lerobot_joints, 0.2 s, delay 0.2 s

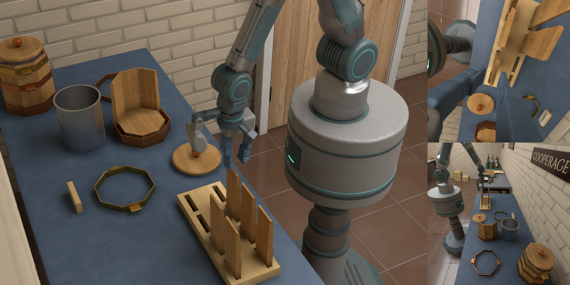R joints -27 20 131 0 29 101, 384 177 225, 0 0 -100, 96 27 0, 27. Torso joints 266. Base. Camera 607 1327 1247, -12 -77 -63, -99 16 -1
{"j1.pos": -26.7, "j2.pos": 19.7, "j3.pos": 130.9, "j4.pos": -0.4, "j5.pos": 29.3, "j6.pos": 101.1, "grip.pos": 30, "t1.pos": 265.7, "forward.pos": 0.0, "left.pos": 0.0, "turn_left.pos": 0.0}

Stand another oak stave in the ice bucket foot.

{"j1.pos": -26.7, "j2.pos": 21.7, "j3.pos": 131.5, "j4.pos": -0.5, "j5.pos": 26.6, "j6.pos": 101.1, "grip.pos": 30, "t1.pos": 265.7, "forward.pos": 0.0, "left.pos": -0.2, "turn_left.pos": 0.0}
